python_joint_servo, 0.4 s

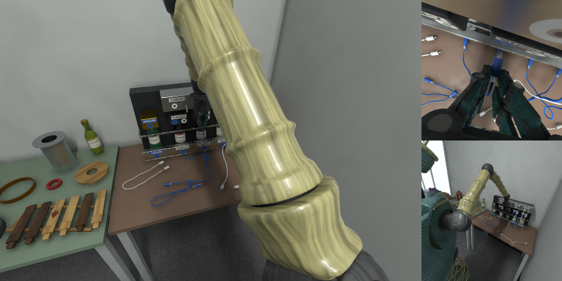R joints 134 9 -31 90 24 -42 -19, 763 -581 249, 9 -5 -100, -43 -90 1, 14. Torso joints 639. Base. Head -42 37. Camera 115 -59 762, 59 -53 -60, -67 -74 0
arm.servo_j([2.340, 0.157, -0.535, 1.575, 0.411, -0.731, -0.328])
arm.gripper.move(0.014)
torso.move(0.639)
base.move(0.000, 0.000, 0.000)
head.move(-0.734, 0.646)

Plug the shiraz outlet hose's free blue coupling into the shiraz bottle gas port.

arm.servo_j([2.317, 0.165, -0.533, 1.527, 0.411, -0.750, -0.315])
arm.gripper.move(0.000)
head.move(-0.732, 0.646)
